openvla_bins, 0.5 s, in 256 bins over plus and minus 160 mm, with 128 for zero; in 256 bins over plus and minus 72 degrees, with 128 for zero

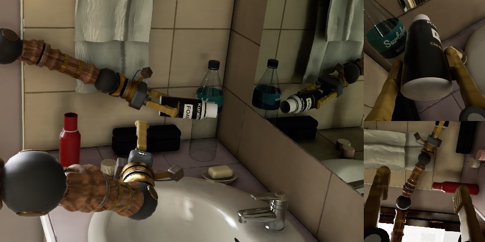R -103 60 1211, -10 -45 89, -28 87 40, 98. L -30 -45 1608, 91 35 23, 4 47 -88, 60. Camera 790, 10 -92 -39

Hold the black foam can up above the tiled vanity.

128 128 128 128 128 128 250 133 150 115 133 124 137 130
